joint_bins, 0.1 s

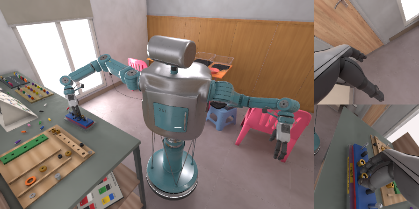R joints 88 122 -96 87 139 -70 -94, 227 -612 54, 2 0 -100, 72 69 2, 12, tips 15 32 124, 25 59 125, 6 61 126. L joints -42 19 88 124 90 -88 -37, 145 540 50, 0 0 -100, -100 0 0, 96, tips 15 12 123, 21 -106 124, 4 -106 125. Torso joints 217. Base. Camera 832 165 676, -78 -28 -56, -33 94 -1

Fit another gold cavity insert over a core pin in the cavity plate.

128 128 129 128 128 127 128 2 127 122 130 129 130 129 128 131 130 128 128 128 128 128 128 128 255 128 128 128 128 128 128 128 128 128 128 128 128 128
